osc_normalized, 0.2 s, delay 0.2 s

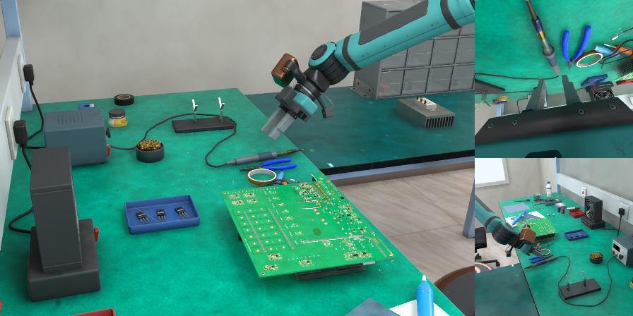R 546 -463 73, 70 7 -71, -10 100 0, 32. Camera 1001 706 582, -27 -86 -42, -96 30 1

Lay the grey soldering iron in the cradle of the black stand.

[0.051, 0.007, -0.080, 0.000, 0.000, 0.000, 0.42]
